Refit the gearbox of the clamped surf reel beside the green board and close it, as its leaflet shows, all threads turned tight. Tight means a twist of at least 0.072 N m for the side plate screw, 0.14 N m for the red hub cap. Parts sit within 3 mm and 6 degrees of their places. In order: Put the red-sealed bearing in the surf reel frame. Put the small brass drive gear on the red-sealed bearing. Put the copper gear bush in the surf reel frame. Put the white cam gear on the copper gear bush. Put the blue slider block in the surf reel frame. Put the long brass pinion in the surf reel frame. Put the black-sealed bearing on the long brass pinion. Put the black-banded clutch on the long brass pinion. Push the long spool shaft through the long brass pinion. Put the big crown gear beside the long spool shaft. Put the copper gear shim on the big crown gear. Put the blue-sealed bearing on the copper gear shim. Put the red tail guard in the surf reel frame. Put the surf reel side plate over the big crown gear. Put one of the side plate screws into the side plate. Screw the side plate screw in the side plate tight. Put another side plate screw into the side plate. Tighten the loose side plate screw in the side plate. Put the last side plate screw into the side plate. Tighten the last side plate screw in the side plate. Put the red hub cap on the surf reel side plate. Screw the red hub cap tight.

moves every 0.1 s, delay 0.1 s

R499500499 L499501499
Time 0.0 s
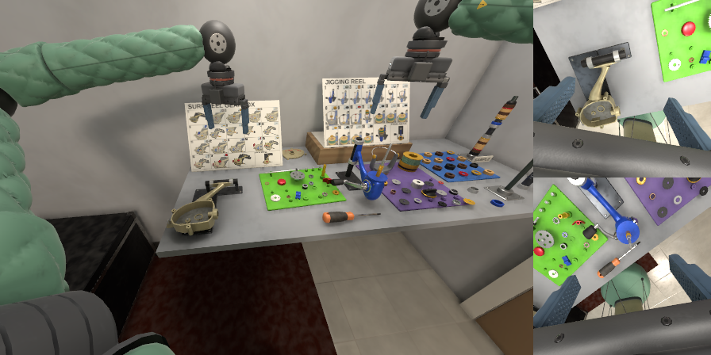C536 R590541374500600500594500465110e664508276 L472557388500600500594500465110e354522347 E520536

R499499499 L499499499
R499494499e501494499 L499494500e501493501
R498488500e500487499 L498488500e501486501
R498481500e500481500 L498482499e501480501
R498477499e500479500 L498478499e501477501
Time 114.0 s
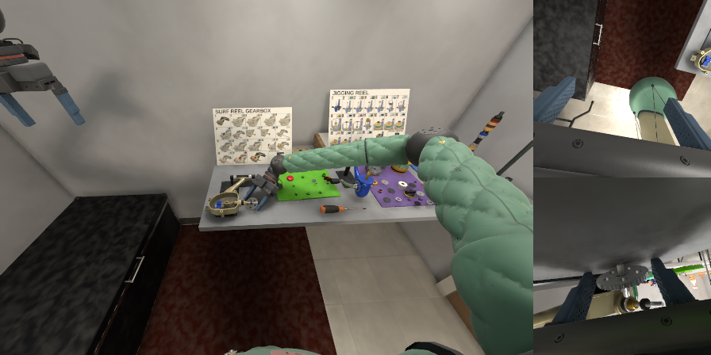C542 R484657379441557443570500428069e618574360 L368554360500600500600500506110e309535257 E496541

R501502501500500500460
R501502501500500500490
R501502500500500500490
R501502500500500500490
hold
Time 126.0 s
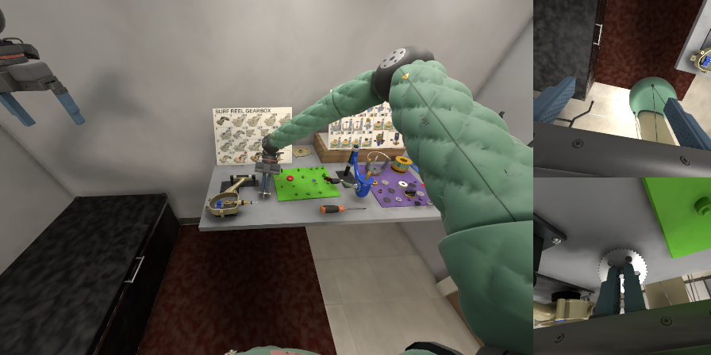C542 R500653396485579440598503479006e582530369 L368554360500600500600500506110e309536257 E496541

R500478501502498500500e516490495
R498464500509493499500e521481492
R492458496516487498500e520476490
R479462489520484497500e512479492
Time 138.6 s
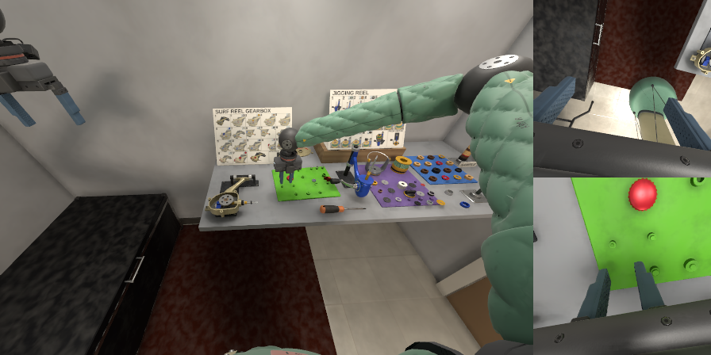C542 R526645403500600500599500514031e626533354 L368554360500600500600500506110e309536257 E496541

R554507524500502500500
R554507524e534517480
R549509522e530519482
R542511519500501499500
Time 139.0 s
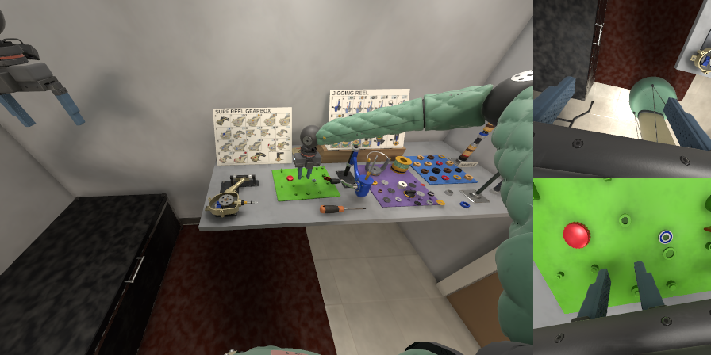C542 R549647413499600500599501511031e640538347 L368554360500600500600500506110e309536257 E496541

R529512514
R515515507
R505514503
hold
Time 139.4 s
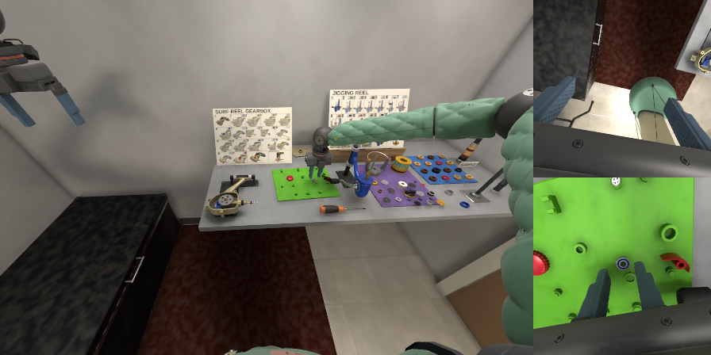C542 R561652418500600500599500510031e645544344 L368555360500600500600500506110e309536257 E496541

hold
hold
R500502501
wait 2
R500503501
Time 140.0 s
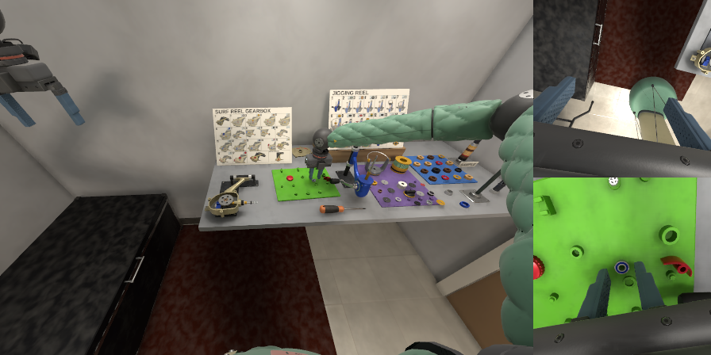C542 R561653419500600500599500510031e645544344 L368555360500600500600500506110e309536257 E496541

hold
hold
hold
R501506501
R501510501
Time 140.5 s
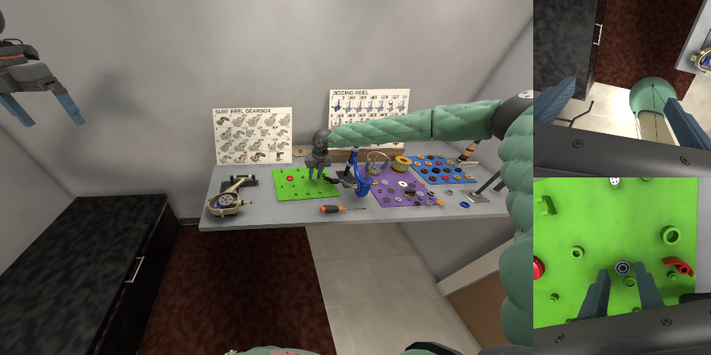C542 R561654419500600500599500510031e644545344 L368555360500600500600500506110e309536257 E496541

R501512500500501500500
R501511501
hold
R501504501
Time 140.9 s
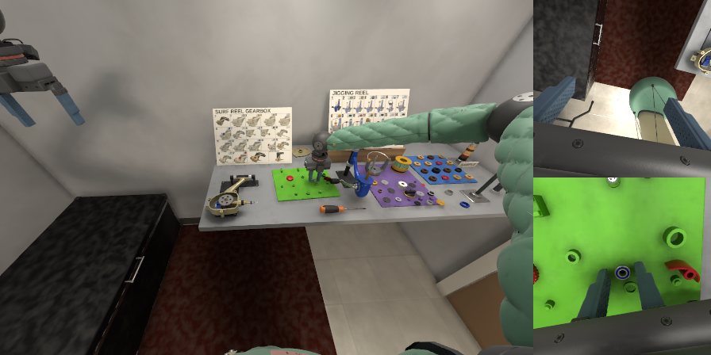C542 R561657418500600500600500509031e644546345 L368555360500600500600500506110e309536257 E496541

hold
R501502501500500500469
hold
hold
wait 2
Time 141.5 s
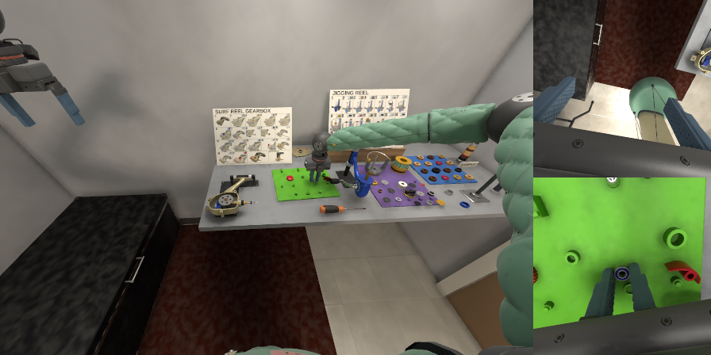C542 R561657419500600500600500509018e644547345 L368555360500600500600500506110e309536257 E496541

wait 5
R501502500
hold
hold
R501502501
hold
R501501501
R501495501
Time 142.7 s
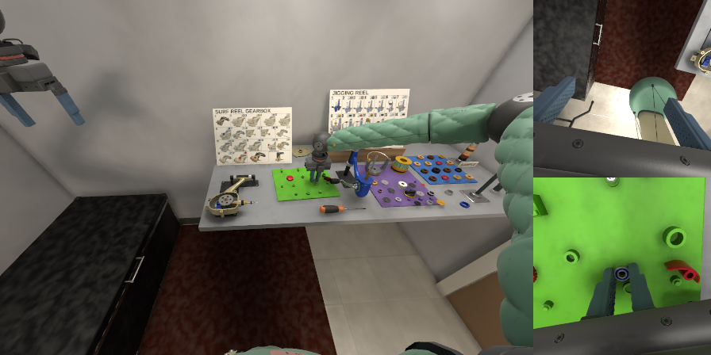C542 R561657418500600500600500510018e644547344 L368555360500600500600500506110e309536257 E496541

R499488500
R489486496e498488500
R477488491e494488503
R463491485500499500500e486489509
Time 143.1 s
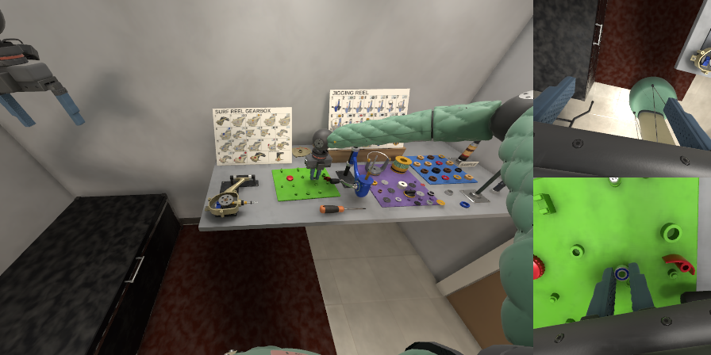C542 R560653417500600500600500509018e644544344 L368554360500600500600500506110e308536257 E496541

R453492481e480490513
R448493479e476489515
R448493478e475491515
R449493478e474492515
